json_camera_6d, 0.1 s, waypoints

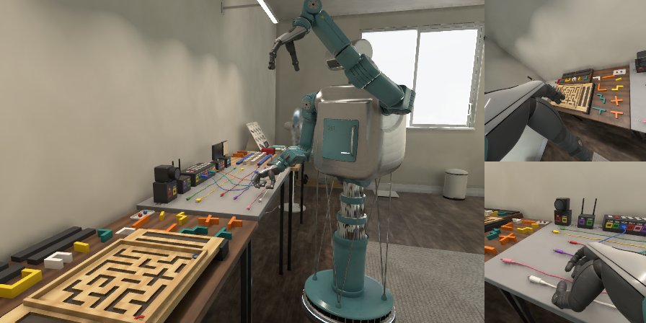R 98 134 1507, -16 87 -47, -96 -4 26, 13, tips 17 27 106, 18 67 108, 6 43 74. L 148 -331 1108, 1 98 18, 83 -10 55, 96, tips 15 12 123, 21 -106 124, 4 -106 125. Base. Camera 436, 0 -98 -18
{"right": {"position": [0.098, 0.134, 1.507], "rotation": [-0.211, -0.494, -0.843, -0.964, -0.040, 0.264], "gripper": 0.013, "thumb": [0.017, 0.027, 0.106], "index": [0.018, 0.067, 0.108], "middle": [0.006, 0.043, 0.074]}, "left": {"position": [0.148, -0.331, 1.108], "rotation": [-0.559, -0.144, 0.817, 0.829, -0.103, 0.549], "gripper": 0.096, "thumb": [0.015, 0.012, 0.123], "index": [0.021, -0.106, 0.124], "middle": [0.004, -0.106, 0.125]}, "base": [0.000, 0.000, 0.000]}

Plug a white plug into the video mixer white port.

{"right": {"position": [0.089, 0.148, 1.482], "rotation": [-0.205, -0.488, -0.848, -0.964, -0.050, 0.262], "gripper": 0.013, "thumb": [0.017, 0.027, 0.106], "index": [0.018, 0.067, 0.108], "middle": [0.006, 0.044, 0.074]}, "left": {"position": [0.148, -0.331, 1.108], "rotation": [-0.559, -0.143, 0.816, 0.829, -0.102, 0.550], "gripper": 0.096, "thumb": [0.015, 0.012, 0.123], "index": [0.021, -0.106, 0.124], "middle": [0.004, -0.106, 0.125]}, "base": [0.000, 0.000, 0.000]}
